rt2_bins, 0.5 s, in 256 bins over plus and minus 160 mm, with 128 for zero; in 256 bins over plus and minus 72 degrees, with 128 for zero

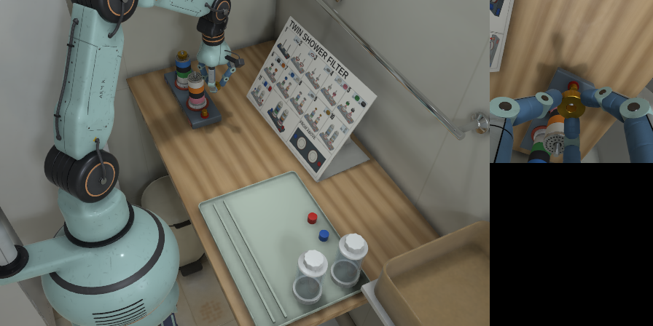R 279 -388 1027, 0 0 -100, -6 100 0, 24, tips 0 -20 146, 17 10 146, -17 11 146. Base. Camera -811 -107 1950, 63 -22 -75, -32 -95 1

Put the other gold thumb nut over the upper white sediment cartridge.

0 195 153 150 128 128 145 239 128 128 128 128 128 128 128 128 128 128 128 128
